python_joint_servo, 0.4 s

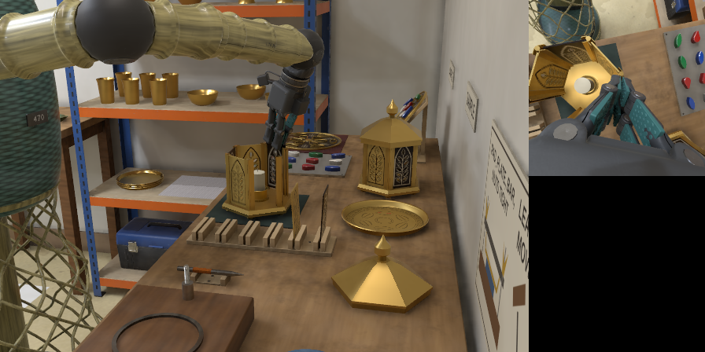R joints 102 2 77 81 -53 -77 -87, 648 279 159, -36 15 -92, 37 93 1, 2. Torso joints 626. Base. Camera 1131 -951 502, -37 88 -31, 93 38 -2
arm.servo_j([1.773, 0.040, 1.342, 1.415, -0.929, -1.344, -1.521])
arm.gripper.move(0.002)
torso.move(0.626)
base.move(0.000, 0.000, 0.000)

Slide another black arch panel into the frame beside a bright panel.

arm.servo_j([1.764, 0.039, 1.336, 1.416, -0.939, -1.336, -1.521])
arm.gripper.move(0.000)
